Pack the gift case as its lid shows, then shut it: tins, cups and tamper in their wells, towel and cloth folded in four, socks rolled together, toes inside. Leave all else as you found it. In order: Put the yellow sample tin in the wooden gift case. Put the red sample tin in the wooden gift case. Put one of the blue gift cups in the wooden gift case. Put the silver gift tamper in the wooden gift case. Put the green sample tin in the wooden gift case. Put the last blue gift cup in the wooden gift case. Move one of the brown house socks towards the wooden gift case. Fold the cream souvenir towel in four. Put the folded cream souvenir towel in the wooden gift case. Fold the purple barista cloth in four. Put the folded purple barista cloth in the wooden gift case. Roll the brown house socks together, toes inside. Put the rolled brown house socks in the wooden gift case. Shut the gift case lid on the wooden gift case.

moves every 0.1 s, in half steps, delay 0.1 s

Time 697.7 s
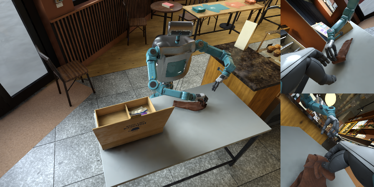C544 R638776504554584507583445511002t517540623i522557626m504557625e527748524 L664758525479595478565531569045t515483624i521423625m504423625e710733619

R490496502503504466500
R489498500503504466500
R485500500503504471500t500514495
R483502501502504478500
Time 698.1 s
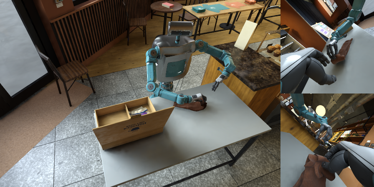C544 R636774504574567508566425507002t517540623i522557626m505557625e525760534 L664758525479595478565531569045t515483624i521423625m504423625e710733619

R483500501500504485500
R483502501500504494500
R481504501501506502500e472502501
R479508502502506504500
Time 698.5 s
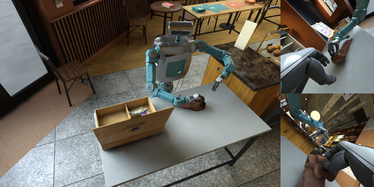C544 R633774504582557506557418505002t517540623i522557626m505557625e524766540 L664758525479595478565531569045t515483624i521423625m504423625e710733619

R480508499500504506500
R483510501499504507500
R486510502499504509500
R487512501500504511500
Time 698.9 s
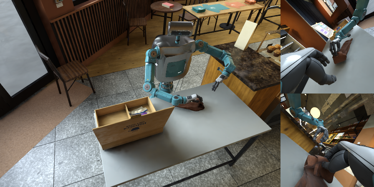C544 R629776504579561502561421502002t517540623i522557626m505557625e518765540 L664758525479595478565531569045t515483624i521423625m504423625e710733619

R489512500499506513500
R492514501501506517500
R493514503500504522500
R496510502500504522500
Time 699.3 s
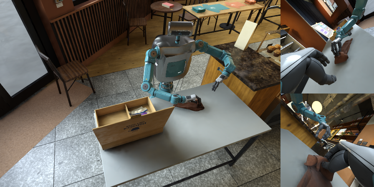C544 R626779504573569499569427500002t517540623i522557626m505557625e513762537 L664758525479595478565531569045t515483624i521423625m504423625e710733619

R498508501501502523500
R498506501500500526500e495436450
R501504502501500530500
R501502502502500532500
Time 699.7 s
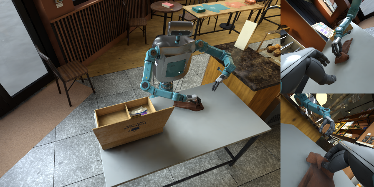C544 R625782504560580498580440499002t517540623i522557625m505557625e510751528 L664758525479595478565531569045t515483624i521423625m504423625e710733619

R500502500501500523500
R499500498500500511500m500494498
R500500500
hold
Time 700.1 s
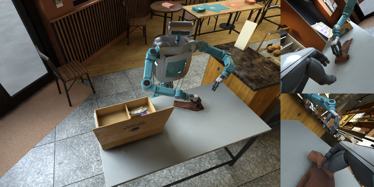C544 R624782504546589499589454498002t516539623i522557625m505557625e512742522 L664758525479595478565531569045t515483624i521423625m504423625e710733619

Rt501516494
hold
R496502500500500506500t500512495i499492496m500497498
R491502499501500517500t499498499i499503499m500506500
R489502500502500525500t499484501i499514500m500515500
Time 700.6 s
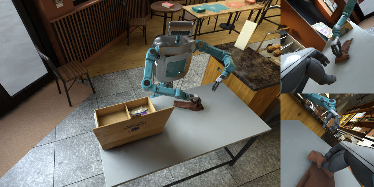C544 R624783505544590499590456498002t516539623i522557625m504557625e512742521 L664758525479595478565531569045t515483624i521423625m504423625e710733619

R490504502501500530500t499480501i500517500m500516500
R492506501500500532500t499482501i500515500m500513500
R494506500500500537500t500491500i500507500m500505500e537462480
R497502499500500537500t500497500i500502500
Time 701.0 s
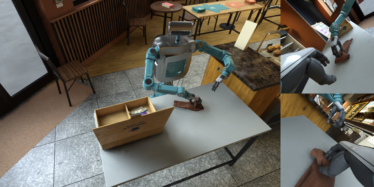C544 R621784505525597499597475498036t515522624i521573625m504573625e516736518 L664758525479595478565531569045t515483624i521423625m504423625e710733619

R500500500501500534500
R498498501502500532500
R498496501501500530500t500501500
R498494501500500526500i500499501m500500501
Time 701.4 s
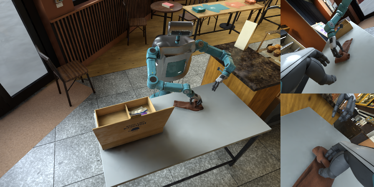C544 R620784505500600500600500498041t515519624i521575625m504575625e525729515 L664758525479595478565531569045t515483624i521423625m504423625e710733619

R497490499501500523500
R496482500501500517500
R494472500499500509500i500498500
R494464500500500504500
